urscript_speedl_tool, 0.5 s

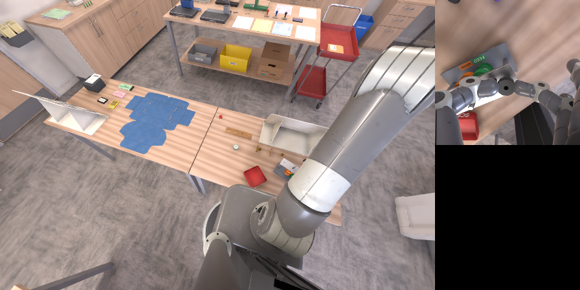R 515 801 229, 1 100 -3, 39 -3 -92, 19, tips 0 -24 157, 30 95 176, 0 18 159, -30 99 175. Base. Camera 1722, 0 88 48, 100 0 0

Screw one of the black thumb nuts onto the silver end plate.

speedl(in_tool([0.001, 0.000, -0.001, 0.00, 0.00, 0.00]), a=5)
rq_move(248)
set_thumb([0.000, 0.005, -0.004])
set_index([0.000, 0.000, 0.000])
set_middle([0.000, -0.008, -0.004])
set_ring([0.000, 0.000, 0.000])
set_base([0.000, 0.000, 0.000])
